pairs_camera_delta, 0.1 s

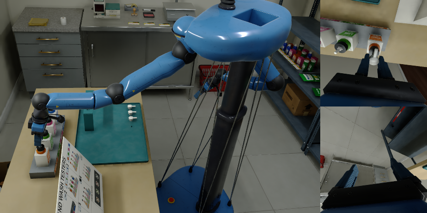R 267 -87 2019, -45 47 76, -67 40 -63, 94. L -553 156 1403, -27 79 55, 9 58 -81, 27. Base. Camera 1160, 7 -81 -58

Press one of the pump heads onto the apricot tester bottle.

R: position x=-2 y=+0 z=-1 rotation rx=+0.0 ry=+0.1 rz=-0.1 | L: position x=-1 y=+6 z=+4 rotation rx=+0.3 ry=+0.5 rz=-0.6 grip=-27 | base forward=+0 left=+0 turn_left=+0.0
